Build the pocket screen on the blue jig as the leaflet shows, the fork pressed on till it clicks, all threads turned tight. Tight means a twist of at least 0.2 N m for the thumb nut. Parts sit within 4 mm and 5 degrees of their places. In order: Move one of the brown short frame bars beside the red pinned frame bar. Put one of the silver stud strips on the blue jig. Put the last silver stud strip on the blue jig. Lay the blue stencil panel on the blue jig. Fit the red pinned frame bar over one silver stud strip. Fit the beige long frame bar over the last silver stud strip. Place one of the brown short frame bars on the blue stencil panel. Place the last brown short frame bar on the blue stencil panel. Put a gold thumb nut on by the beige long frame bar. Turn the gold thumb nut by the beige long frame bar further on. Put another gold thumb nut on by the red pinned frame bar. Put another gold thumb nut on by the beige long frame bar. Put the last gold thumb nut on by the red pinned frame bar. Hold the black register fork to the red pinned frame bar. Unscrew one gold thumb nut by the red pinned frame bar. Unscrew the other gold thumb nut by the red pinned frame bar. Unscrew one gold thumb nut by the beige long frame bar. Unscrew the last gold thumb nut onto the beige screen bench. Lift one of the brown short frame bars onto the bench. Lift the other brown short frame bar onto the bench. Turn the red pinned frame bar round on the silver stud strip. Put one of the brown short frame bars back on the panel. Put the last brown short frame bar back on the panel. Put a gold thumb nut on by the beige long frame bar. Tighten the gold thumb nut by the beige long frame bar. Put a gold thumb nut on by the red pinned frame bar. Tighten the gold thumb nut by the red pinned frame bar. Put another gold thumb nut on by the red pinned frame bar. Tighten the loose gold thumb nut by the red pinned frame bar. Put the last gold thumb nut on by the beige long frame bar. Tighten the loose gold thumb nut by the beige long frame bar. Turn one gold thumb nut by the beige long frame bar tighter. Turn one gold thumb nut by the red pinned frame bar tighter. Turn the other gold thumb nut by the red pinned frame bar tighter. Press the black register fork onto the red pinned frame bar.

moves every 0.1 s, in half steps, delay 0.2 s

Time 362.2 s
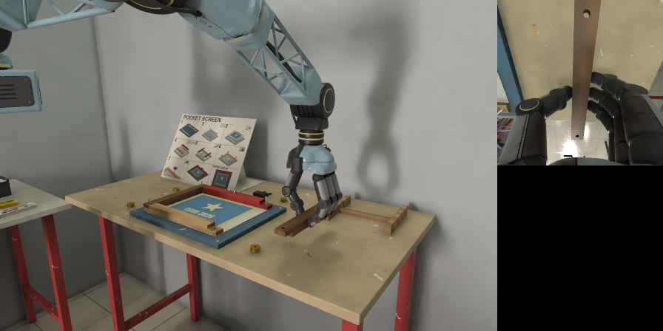C514 R536584462499600500579501438024t500476675i530524678m500523678r470523678e469459385

R498552500
R498542500
R500522500
hold
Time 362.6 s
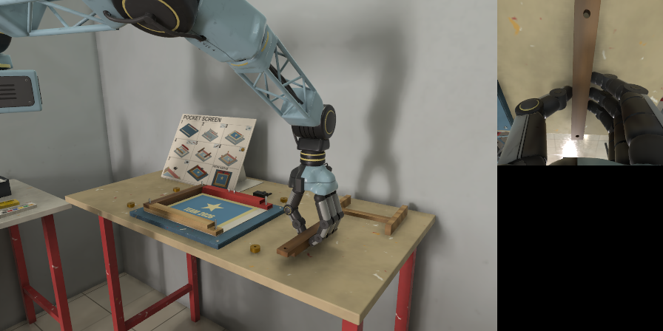C514 R537596461500600499579500438024t500476675i530524678m500523678r470523678e471466387

hold
hold
R498502500
R498506502
R498508502
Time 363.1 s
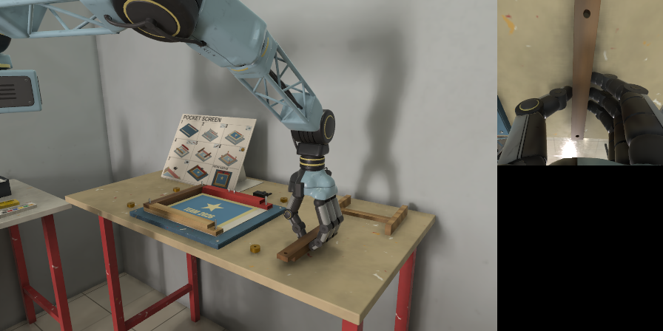C514 R537598461500600499579499438024t500476675i530524678m500523678r470523678e471468388

R500508502
R500506500
R500506500
R500506500t500526489i500483494m500484494
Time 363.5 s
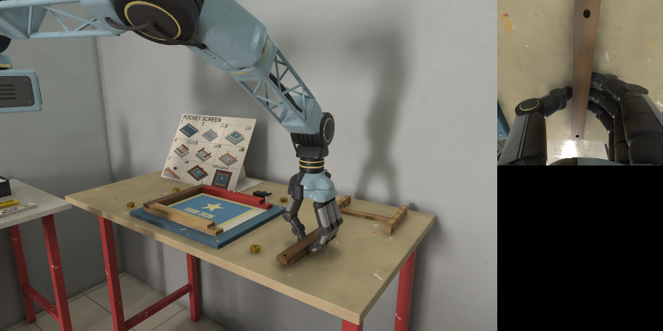C514 R537600462500600499579500438024t500476675i530524678m500523678r470523678e471469388

R500498500
hold
hold
hold
